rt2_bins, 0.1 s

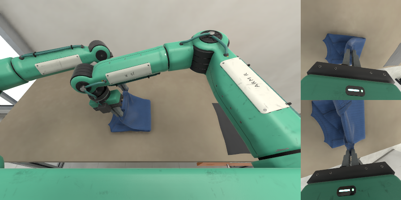R 405 136 956, -1 -30 -95, 0 -95 30, 5. L 562 135 953, 0 -30 -95, 0 -95 30, 8. Base. Head 0 52. Camera 131 2 1406, 61 0 -79, 0 -100 0

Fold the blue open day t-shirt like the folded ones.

0 128 135 119 128 128 129 239 128 135 119 129 128 128 239 128 128 128 128 128
